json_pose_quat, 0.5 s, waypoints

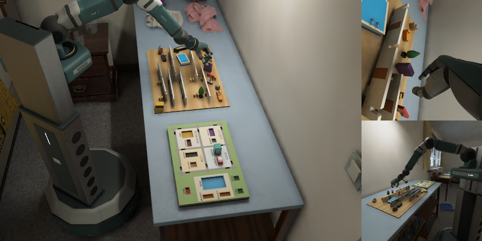R 606 -458 97, -2 -57 -82, 100 -3 -1, 13, tips 15 27 124, 15 66 125, 7 43 74. Base. Camera -777 -1069 1214, 60 34 -72, 49 -87 0
{"arm": {"position": [0.606, -0.458, 0.097], "rotation": [0.205, 0.684, 0.667, -0.215], "gripper": 0.013, "thumb": [0.015, 0.027, 0.124], "index": [0.015, 0.066, 0.125], "middle": [0.007, 0.043, 0.074]}, "base": [0.000, 0.000, 0.000]}

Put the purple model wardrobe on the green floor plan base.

{"arm": {"position": [0.636, -0.439, 0.081], "rotation": [0.214, 0.668, 0.681, -0.211], "index": [0.015, 0.067, 0.125], "middle": [0.006, 0.043, 0.074]}}
